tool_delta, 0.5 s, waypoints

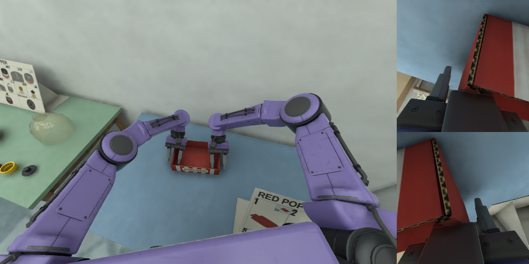R 99 657 311, 4 79 -62, 98 -15 -13, 46. L -124 657 340, -19 79 -59, 98 15 -11, 46. Base. Head -8 52. Camera 687, 0 79 62, 100 0 0

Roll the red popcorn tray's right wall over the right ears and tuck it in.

R429534432511509495548 L428466435488510506548 E501500
